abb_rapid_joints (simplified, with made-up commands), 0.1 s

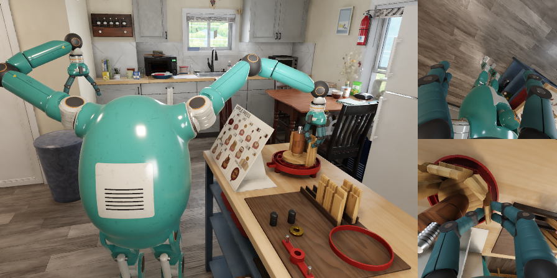R joints 131 65 109 83 52 69 -140, 147 -723 165, -2 -1 -100, -87 -49 2, 11, tips 0 -14 145, 12 14 147, -12 14 146. L joints 123 98 -73 115 -55 110 0, 323 324 339, 0 0 -100, 64 -77 0, 126, tips 0 75 145, 12 -74 147, -12 -74 147. Torso joints 467. Base. Camera -942 -246 605, 93 -2 -36, -2 -100 1
T_ROB_R: MoveAbsJ [130.9,65.4,109.1,83.0,52.5,68.6,-140.3], v10, fine, tool0;
T_ROB_R: g_MoveTo 10.9;
T_ROB_R: Set_thumb [0.0,-14.2,145.2];
T_ROB_R: Set_index [11.5,14.0,146.9];
T_ROB_R: Set_middle [-11.5,13.6,146.2];
T_ROB_L: MoveAbsJ [123.4,98.5,-72.7,115.2,-55.0,110.1,0.1], v10, fine, tool0;
T_ROB_L: g_MoveTo 126.1;
T_ROB_L: Set_thumb [0.0,75.1,145.4];
T_ROB_L: Set_index [11.5,-74.0,146.6];
T_ROB_L: Set_middle [-11.5,-74.0,146.6];
Set_torso [467.3];
Set_base [0.0,0.0,0.0];

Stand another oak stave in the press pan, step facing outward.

T_ROB_R: MoveAbsJ [131.2,65.2,108.5,82.9,52.4,69.1,-140.2], v30, fine, tool0;
T_ROB_R: g_MoveTo 12.9;
T_ROB_R: Set_thumb [0.0,-14.8,145.2];
T_ROB_R: Set_index [11.5,14.7,146.9];
T_ROB_R: Set_middle [-11.5,15.2,146.2];
